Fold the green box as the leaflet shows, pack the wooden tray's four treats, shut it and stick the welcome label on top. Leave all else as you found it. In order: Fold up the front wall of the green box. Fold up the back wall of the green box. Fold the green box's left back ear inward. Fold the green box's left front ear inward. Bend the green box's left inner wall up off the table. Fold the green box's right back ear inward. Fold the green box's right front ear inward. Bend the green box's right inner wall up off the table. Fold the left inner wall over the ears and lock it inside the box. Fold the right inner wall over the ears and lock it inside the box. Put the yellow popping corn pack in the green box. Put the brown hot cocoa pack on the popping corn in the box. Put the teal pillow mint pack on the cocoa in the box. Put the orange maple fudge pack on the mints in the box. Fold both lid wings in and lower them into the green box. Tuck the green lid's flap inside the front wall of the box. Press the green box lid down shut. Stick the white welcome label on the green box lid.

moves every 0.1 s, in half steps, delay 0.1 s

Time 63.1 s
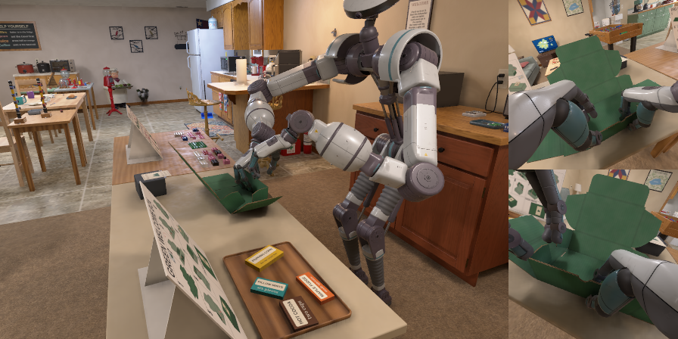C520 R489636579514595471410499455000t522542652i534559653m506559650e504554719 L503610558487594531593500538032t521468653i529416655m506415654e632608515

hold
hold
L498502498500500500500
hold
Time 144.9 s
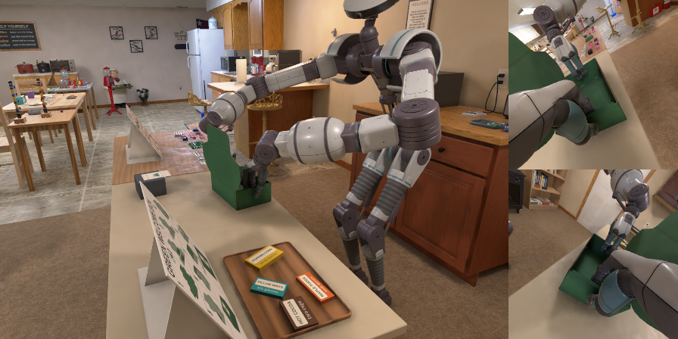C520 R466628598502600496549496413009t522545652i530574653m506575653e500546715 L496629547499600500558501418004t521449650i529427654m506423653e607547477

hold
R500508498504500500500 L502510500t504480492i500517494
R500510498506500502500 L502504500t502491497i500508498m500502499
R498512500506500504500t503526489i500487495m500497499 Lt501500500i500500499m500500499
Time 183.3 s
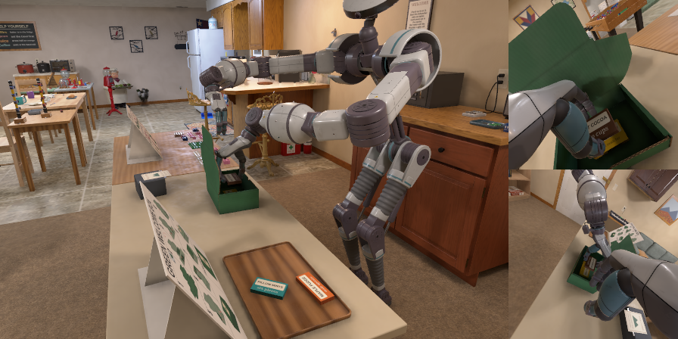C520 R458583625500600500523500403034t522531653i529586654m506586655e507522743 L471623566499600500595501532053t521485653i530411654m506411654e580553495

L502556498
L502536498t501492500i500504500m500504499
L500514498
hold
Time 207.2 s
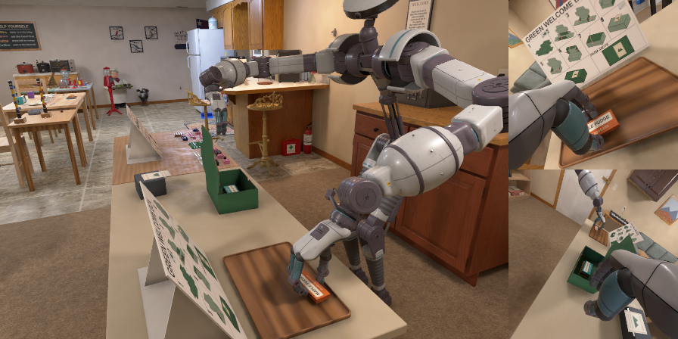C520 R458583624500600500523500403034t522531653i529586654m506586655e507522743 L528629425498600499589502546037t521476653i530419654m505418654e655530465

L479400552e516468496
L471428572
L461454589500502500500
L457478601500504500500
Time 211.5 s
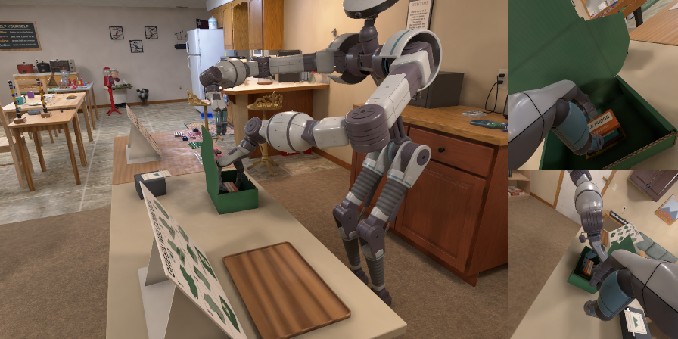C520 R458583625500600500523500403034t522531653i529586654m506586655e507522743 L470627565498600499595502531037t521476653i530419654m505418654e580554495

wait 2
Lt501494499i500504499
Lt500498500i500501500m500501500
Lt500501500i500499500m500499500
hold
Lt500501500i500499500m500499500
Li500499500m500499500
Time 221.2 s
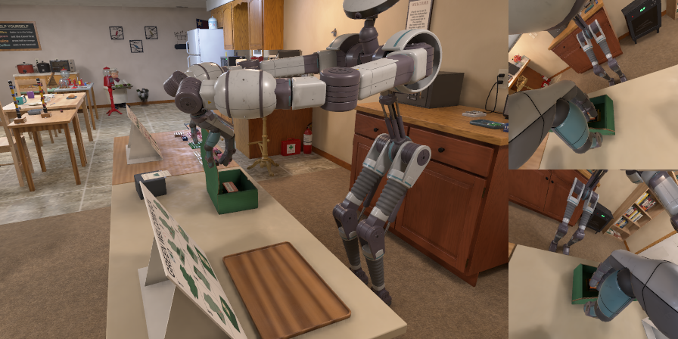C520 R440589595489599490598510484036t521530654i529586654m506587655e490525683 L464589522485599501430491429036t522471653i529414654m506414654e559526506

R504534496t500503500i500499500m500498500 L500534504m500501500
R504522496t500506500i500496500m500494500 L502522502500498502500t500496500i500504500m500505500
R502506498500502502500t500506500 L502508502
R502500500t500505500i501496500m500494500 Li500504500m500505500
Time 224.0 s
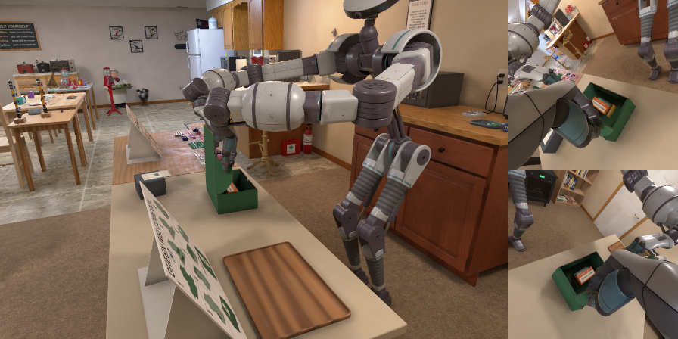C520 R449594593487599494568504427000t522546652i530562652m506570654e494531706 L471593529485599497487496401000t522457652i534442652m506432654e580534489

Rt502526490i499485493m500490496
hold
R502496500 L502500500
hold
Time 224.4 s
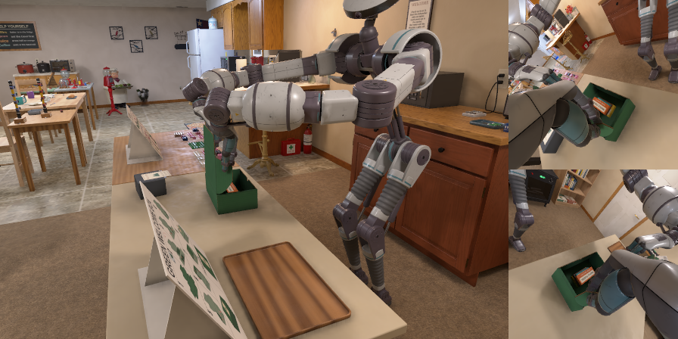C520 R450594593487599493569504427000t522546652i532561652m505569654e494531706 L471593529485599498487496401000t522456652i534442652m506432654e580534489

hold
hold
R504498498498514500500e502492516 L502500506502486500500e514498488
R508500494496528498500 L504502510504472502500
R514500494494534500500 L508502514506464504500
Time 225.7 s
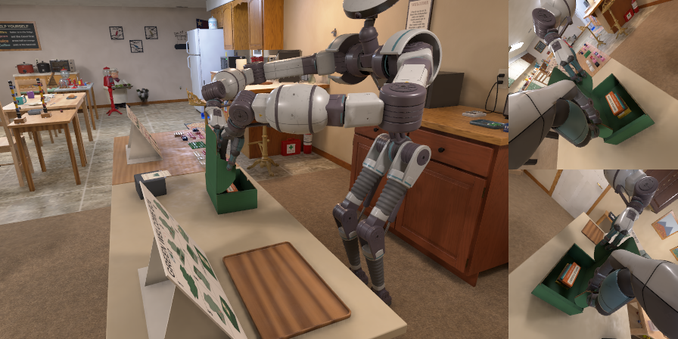C520 R455595590480598492522496402000t522546652i532561652m505570655e498528723 L473594535479598495540503408000t520456652i536443651m506432654e598536478

R510502492492534504500 L504504510504466508500t507475490i493513493m500511494
R508502492492536504500 L504506510504466508500
R508504494494534506500e504498510 L502506510502466510500e524492488
R514510498492526512500e508508516 L508510510500474514500t510475491i497513493m501512494e530496486
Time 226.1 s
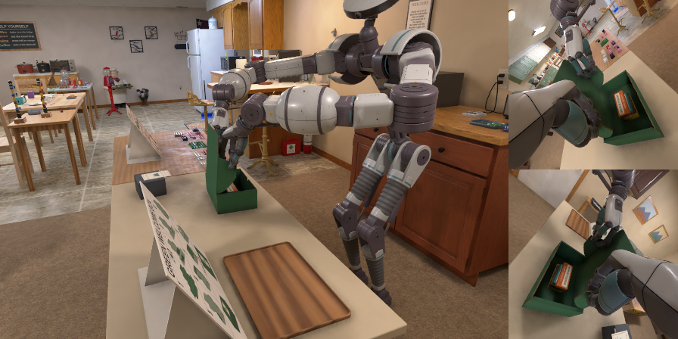C520 R457595588476597492498492400000t521546652i532561652m505570655e499527726 L474595538476597492560508421000t518455652i531442652m505431654e604535475

R520512502492516520500 L518514508496484522500
R528522508490506528500t504525490i497485493m501489494 L528522508492494528500
R532522512490500534500 L532526506488500532500i495514492
R532528514490498536500 L532532508486502534500
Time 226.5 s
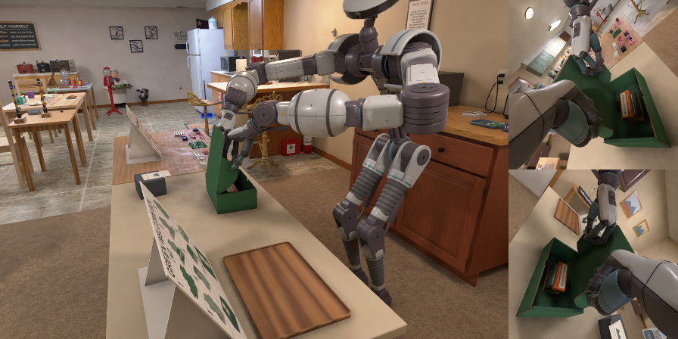C520 R461598588462592489491484402000t521546652i532560652m505570655e502534732 L477597540463592486565515426000t520456652i534443651m506431654e613538472

R530528512492498536500 L530532506486502534500
R526530510494494534500 L528534506486506532500t512475490i499513493
R522530510496490534500 L524532504482510530500i500512494
R520532510498488534500 L522534502480512528500
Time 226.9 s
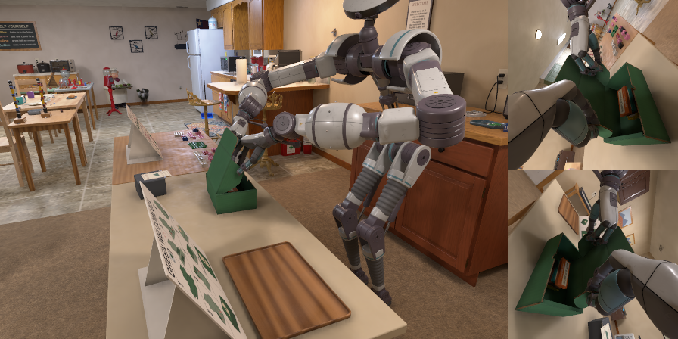C520 R466603590442580483499478402000t522546652i533560652m505570654e509546737 L482602541443580480559522422000t519456652i531442652m506431654e624547472

R518532510500488534500e530548520 L522534502478512528500i499514493
R518534508500490534500e530546516 L520534502478512528500i501512494
R516536508502490536500t504525490i496485492 L518536502478512528500
R516536508502490536500 L516536502478510526500
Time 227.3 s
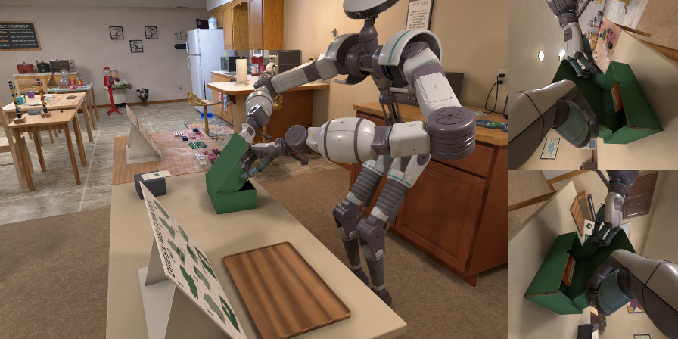C520 R469608592427564477512479403000t522546652i533560653m505569654e515555741 L486608542427564475547520414000t518456652i526441652m506433653e632557474

R512536506502490532500 L514534502478508524500
R506524506502494522500 L508524500486506516500t513475490m501508496
L502512498494502508500
hold
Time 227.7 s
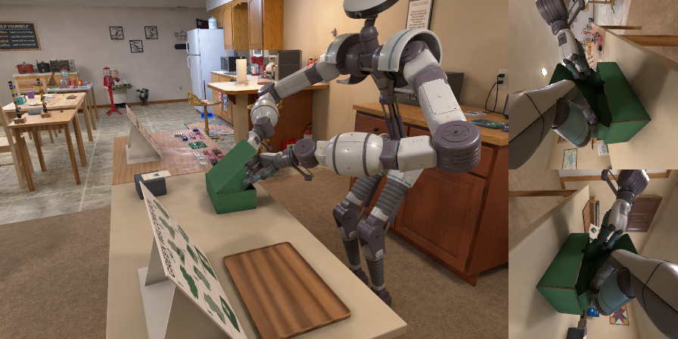C520 R471613593418550473521484404000t520546652i528562653m505568653e519561743 L488612542418551473540516410000t519455652i526440652m506434653e638565477

hold
hold
R498500502504500502500t503513496i501491496m501496498
R498500502506498502500t500499500i500499500m500499500 Lt513475491i503515494
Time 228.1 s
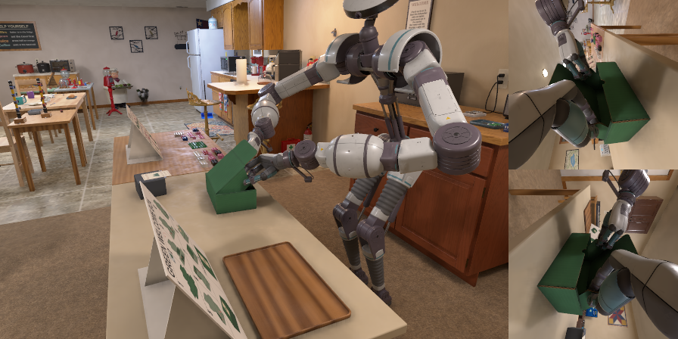C520 R472613593418550474521485404000t520546652i528562653m506568653e519561742 L488612542418550473540516410000t519455652i526440652m507434653e638565477

R496500502508496504500i499500500m500501500
R496500502510496502500i499500500 Li501516492
R498500502510498502500t500500499i500500499m500501499 L500502498i498517490
R498498500510498502500t500499500i500500499m500501500
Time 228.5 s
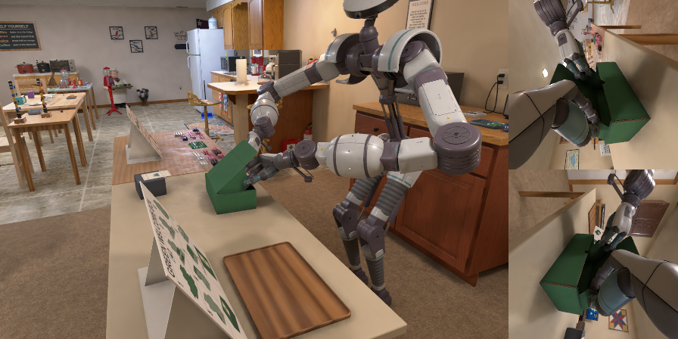C520 R471613593417550475524491403002t520545652i528565654m505570653e516558742 L488612542418550473540516410000t520456652i529440652m507434653e638565477

R500500500510496502500t500495500i500504499m500505500 Lt512475490i500516492m500507497
R504494502510496502500t500491501i501514500m500509501
R524478508508496498500t501489501i501518500m500512501
R544458517508498494500i502513501 Li499517491
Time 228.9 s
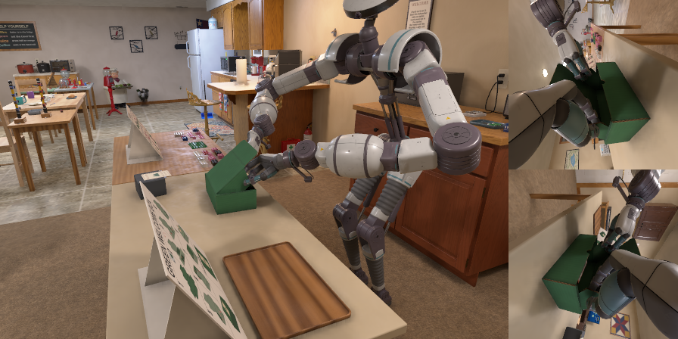C520 R473612594417551476527497404021t521536653i528578653m505578654e514553741 L488612542418550473540516410000t520455652i530440652m507434653e638565477

R554446529506498492500t501497500i501505501
R547450543506498492500t500499500
R521466570504498494500e523442564
R493482594e541442583
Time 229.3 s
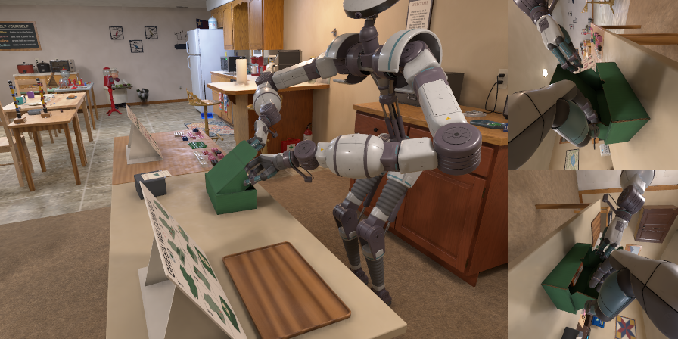C520 R482602602420555476528500404030t521533653i529583654m505583654e516543750 L488612542418550473540516410000t520455652i529440652m507434653e638565477

R477492604500504494500
R475490594498508488500t500498500i500502500m500503500
R481482560496516480500t500494500i500506500m500506500
R488476526496524474500t500491500i500509500m500509500
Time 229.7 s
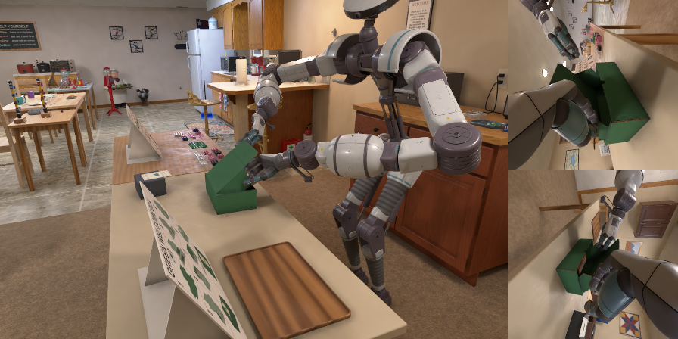C520 R478600620423561480523496403035t521530653i529585654m505586654e526534765 L488612542418550473540516410000t520456652i529440652m507434653e638566477

R494472502496526470500t500490500i500511500m500510500
R494470494496528470500t500489500i500511500m500511500 Lt513475490m500506497
R496470492494528470500t500489500i500511500m500511500
R496472490494526470500
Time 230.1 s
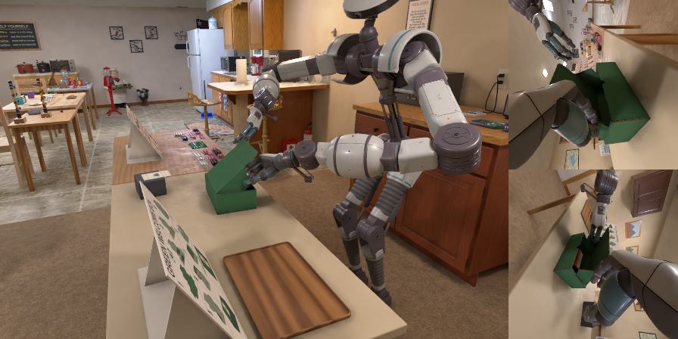C520 R478595621435575491503490400062t521517653i529599654m505600655e523531762 L488612542418550473540516410000t520456652i529440652m507434653e638566477

R496472490494526470500
R496472492494526470500e480482480
R496472492494528470500
R496470492494526470500
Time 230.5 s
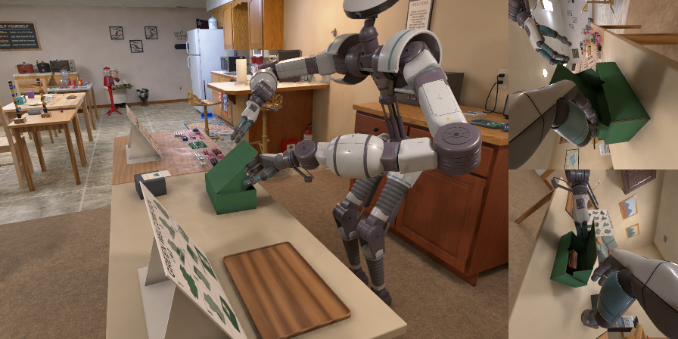C520 R477590619451587498482488402069t521513653i530603654m505603654e519528759 L488612542418550473540516410000t520456652i529440652m507434653e638566477

R496472492494526470500
R494472492494526470500
R496474492494526470500
R494472492494526470500
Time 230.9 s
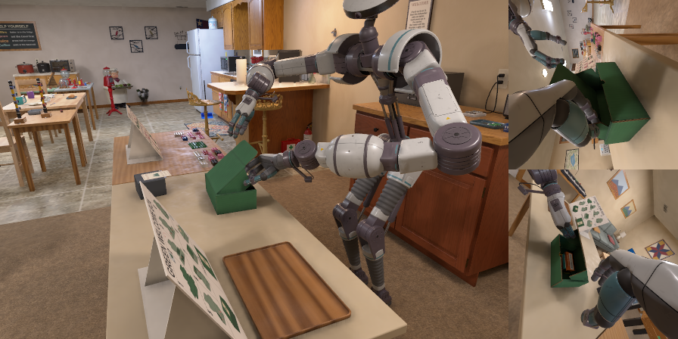C520 R478585618471596501462490408069t521513653i530603654m505603654e516527755 L488612542418550473540516410000t520456652i529440652m507434653e638566477

R494474490494528470500
R492474488496528472500 Lt514475490i499518490
R492478482496530474500
R490478474494530476500e476494466
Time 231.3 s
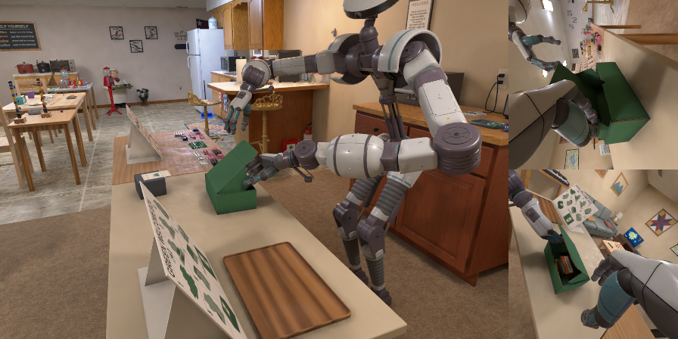C520 R477579616491600502443496418069t521513653i530603654m505603654e512525750 L488612542418550472540516410000t521456652i530440652m507434653e638566477

R487486456494534482500e467498448
R483492438498538490500e455504423
R479500422500540496500e449512405
R477500414500540500500e449514395
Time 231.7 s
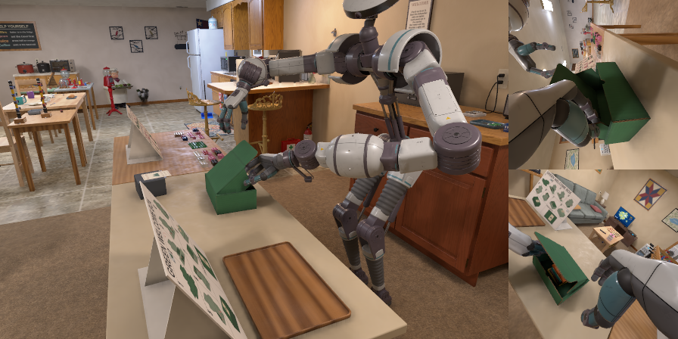C520 R474578604501600500423501436069t521513653i529603654m505603654e504526737 L488612542418550472540516410000t521456652i530440652m507434653e638566477

R477502412500540502500e453514389
R479502412500540502500e458512383
R481504410500540502500e464512378
R489512408500536502500e472514376
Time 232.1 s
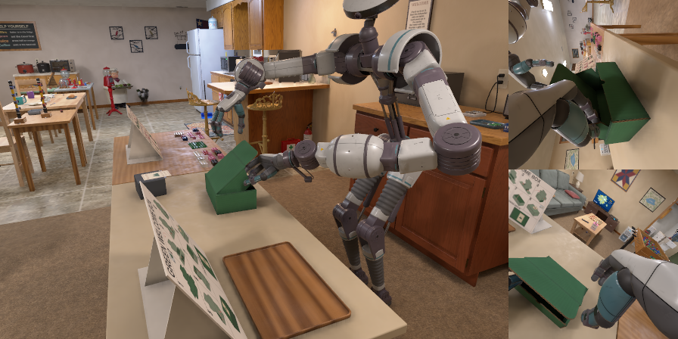C520 R469578587501600500409501460069t521513653i529603654m505603654e495528714 L488612542418550472540516410000t521456652i530440652m507434653e638566477

R517530410502526502500e480520386
R541542421502514502500
R539536453
R516512480 Lt514475490i498519490m499505498
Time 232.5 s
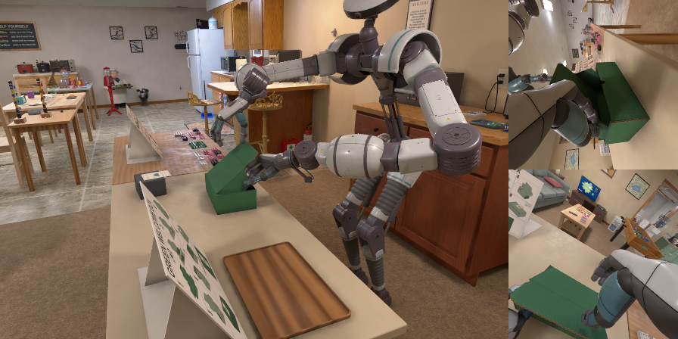C520 R475584572501600501404501472069t521513653i530603654m505603654e492533695 L488613542418550473540516410000t521456652i530440652m507434653e638566477

R500500500498500502500
hold
hold
hold
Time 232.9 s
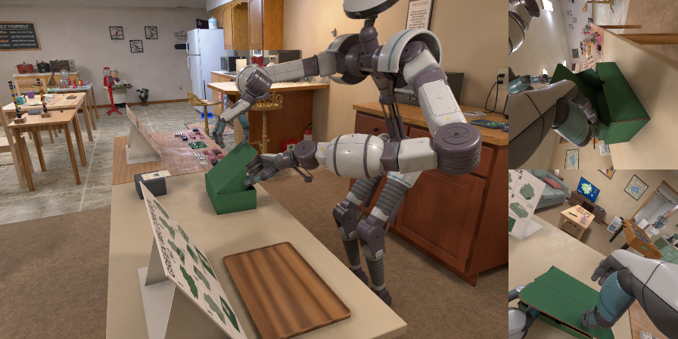C520 R474584572500600500404500472069t521513653i529603654m505603654e492533695 L488612542418550472540516410000t521456652i530440652m505434653e638566477

R498502496500498500500t500497500i500502500m500502500 L498500498496502500500t508487496i499510495m500502499
R494502496500498498500t500499500i500501500m500501500 L498500498492506498500t501500500i500501500m500501500
R494502496502498498500t500496500i500504500m500504500 L496500498492506498500t500501500i500499500m500499500
R494502498t500499500i500501500m500501500 L496502496492506496500
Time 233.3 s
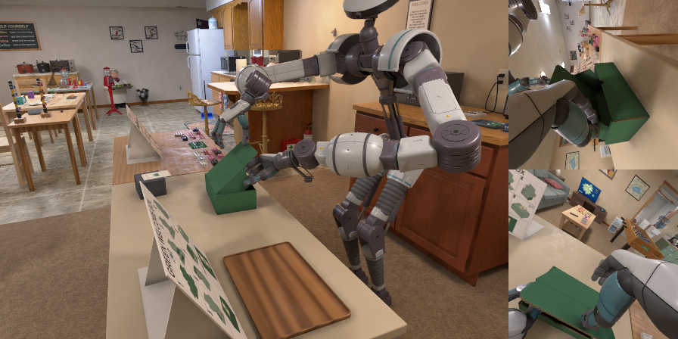C520 R474584571501600500404501471073t521511653i530605654m505605654e492533695 L488612542418550473537512408001t520458653i530439653m505434654e636562475

R494504498t500496500i500503500m500504500 L498502496492506496500t501500500i500499500m500498500
R494502498t500499500i500501500m500501500 L498500496490508496500i500499500m500498500
R494504498500500498500t500495500i500504500m500504500 L498500498490508496500t501504500i500495500m500495500
Rt501498500i500501500m501500500 L500496498492506496500t501502500i500493500
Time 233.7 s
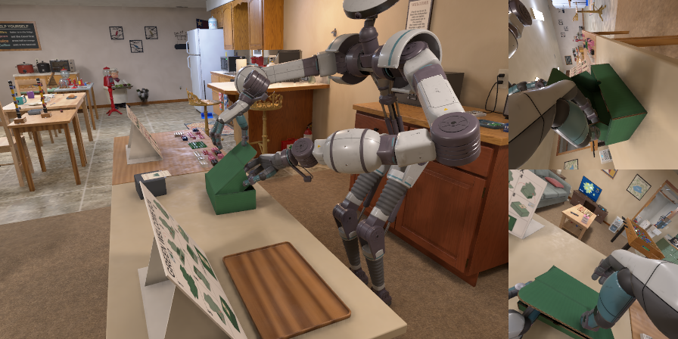C520 R473585571501600501405501470079t521509653i530608654m505608654e492533694 L487612541417550474533505406005t521459653i530437653m505431653e633555473

R494504498t501495500i500503500m500503500 L520480504496504494500t500505500i500488501m500493501
R496502498t500498500i500501500m500501500 L544460511498504492500t500506501i500487502m500491501
R496502498500500498500t500494500i500504500m500504500 L560446509498504490500t500505500
R498502500t500498500i500501500m500501500 L562448497500504490500t500501500i500495501
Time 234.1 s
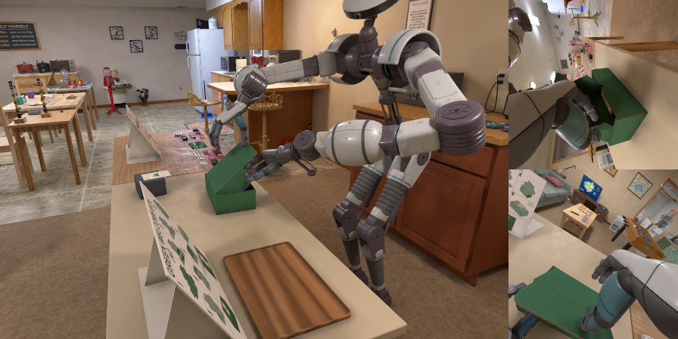C520 R472585570502600501405502470085t521505653i530611654m506610654e492534694 L494606543419553475530501405023t521465653i530422654m505421654e635545469

R496502500t500496500i500503500m500504500 L557466461500502492500
R496504498t500498500i500501500m500501500 L549484427
R494504498t500494500i500504500m500504500 L537496412502500496500i500499500m501500500
Rt500491500i500507500m500507500 L525498418504500494500
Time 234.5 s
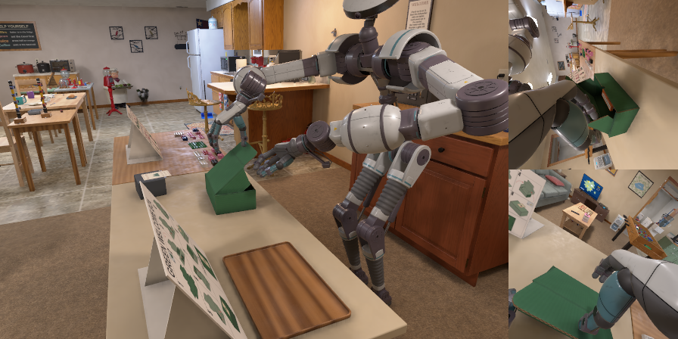C520 R471586570503600501405503470092t521501653i530613654m506613654e492534693 L505601531421556475530500405024t521465653i530420655m505420654e646531465

R498502500t500496500i500501500m500501500 L515498432504502494500e512430492
R502506502t500496500i500502500m500502500 L503500460504502492500
R504510502t500494499i500504500m500504500 L492502486504502490500
R508514502t500491499i500508500m500507500 L486500492504500490500
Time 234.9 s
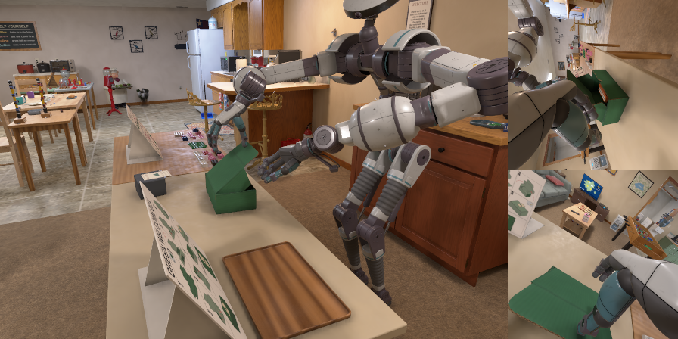C520 R471587570503600501405503470103t522495653i530619655m506618655e492534694 L506602522423560478528502404024t521465653i530420655m506420654e645518464

R506514502t500492499i500505500m500506500 L484498494504500490500
R508512504500500502500 L482502504506502490500
R508512504 L482502506506502490500
R508512504498500504500t499501500 L486498490504500490500e426392517
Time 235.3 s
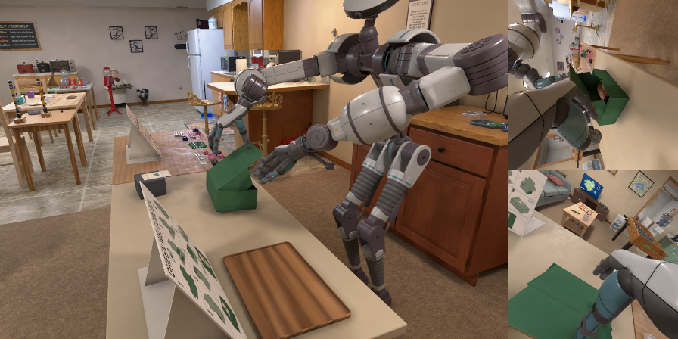C520 R473589571502600501405502470116t522487652i530624654m505624655e492536694 L503602522427566482528504404024t521465653i530420655m506420654e634505465

R506510502t499502500 L494494476500498492500e446404517
Rt499502501e500496502 L496492480e478452510
Rt499502501 L502500494e506504498
Re498502500 L502500498500500498500e516522494
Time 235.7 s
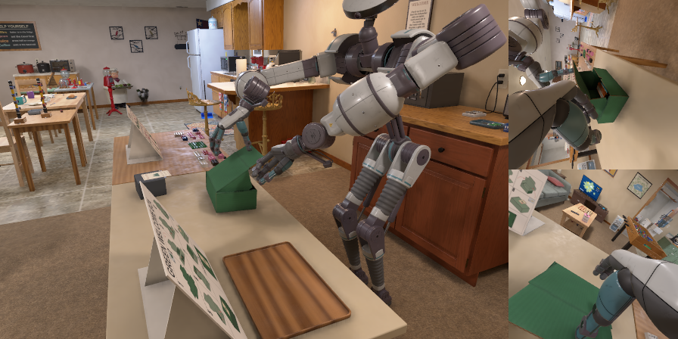C520 R473590571501600500404501471113t521490653i530624654m505624655e492536695 L502601519429568481528503404024t521465653i530420655m506420654e628494467

Rt499501500 Le512518496
Rt500501500
Rt500501500e502498500 Le506512498
hold
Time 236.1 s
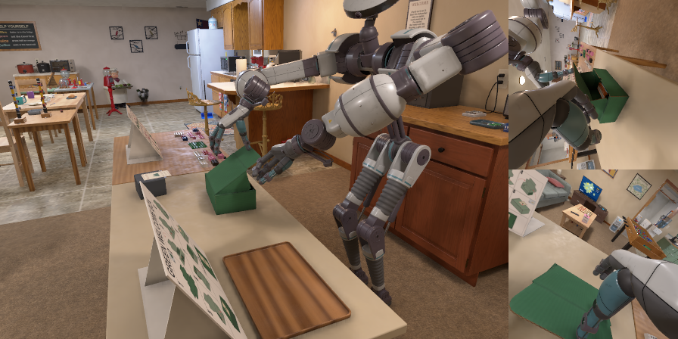C520 R473590571501600500404501470112t521491653i530624655m505624655e493536695 L502601519430569481528503404024t521465653i530420655m506420654e630497466

L500500498
Re500500498 Le506508498
Rt501500499
hold
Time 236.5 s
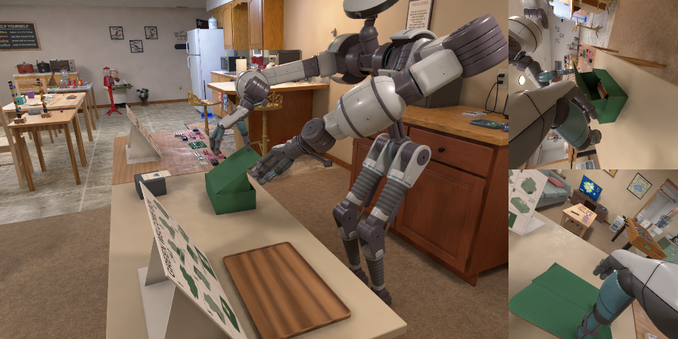C520 R473590571501600500404501470111t521492653i530624655m505624655e493536695 L502601519430569481528503404024t521465653i530420655m506420654e631499466

hold
Le502506500
hold
Le504510500
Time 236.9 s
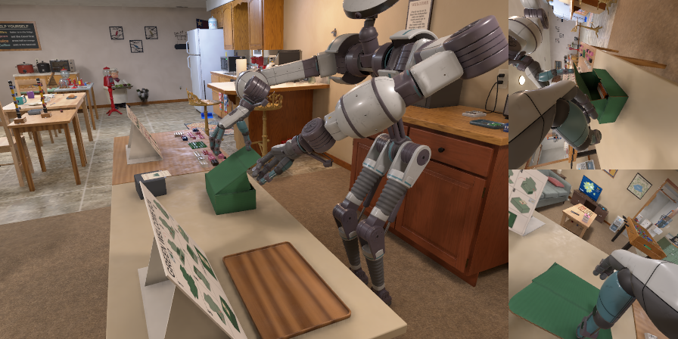C520 R473591571501600500405501470111t521492652i530624655m505624655e493537695 L502602519430569481528503404024t521465653i530420655m506420654e631499465

Rt500499501
Re500498500 Le506510498
hold
hold
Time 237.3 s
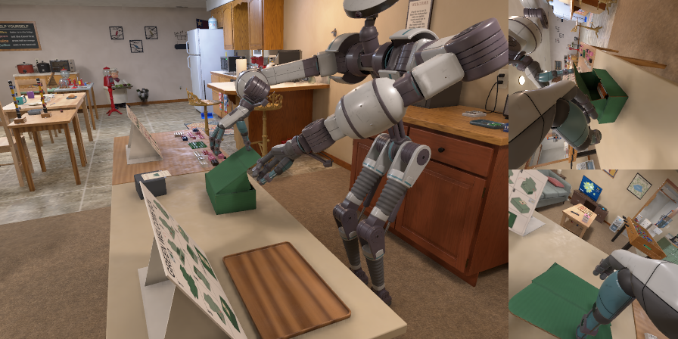C520 R474591571501600500404501470112t522492653i530624655m505624655e493536695 L502602519430569481528503404024t521465653i530420655m506420654e632501465

Le508504498
hold
Rt500501500
Le508508498
